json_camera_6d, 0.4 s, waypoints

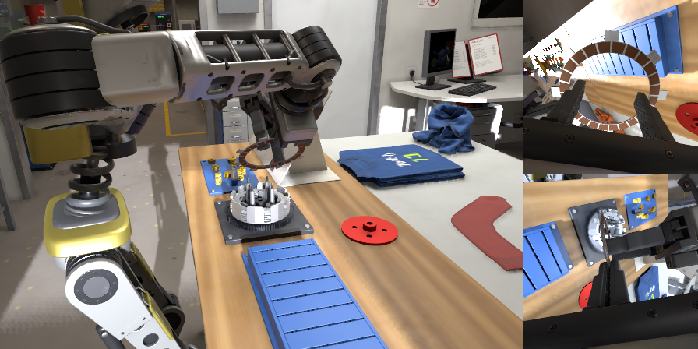R 29 -62 699, -16 40 90, -19 -91 37, 2. L 18 -46 759, 18 91 -37, 41 28 87, 66. Base. Camera 468, -2 -93 -37
{"right": {"position": [0.029, -0.062, 0.699], "rotation": [-0.970, 0.109, -0.218, -0.185, -0.910, 0.372], "gripper": 0.002}, "left": {"position": [0.018, -0.046, 0.759], "rotation": [-0.895, 0.310, 0.320, 0.407, 0.277, 0.870], "gripper": 0.066}, "base": [0.000, 0.000, 0.000]}

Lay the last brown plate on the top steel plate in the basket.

{"right": {"position": [0.029, -0.062, 0.699], "rotation": [-0.970, 0.109, -0.218, -0.185, -0.910, 0.371], "gripper": 0.000}, "left": {"position": [0.018, -0.043, 0.756], "rotation": [-0.893, 0.316, 0.322, 0.411, 0.278, 0.868], "gripper": 0.080}, "base": [0.000, 0.000, 0.000]}
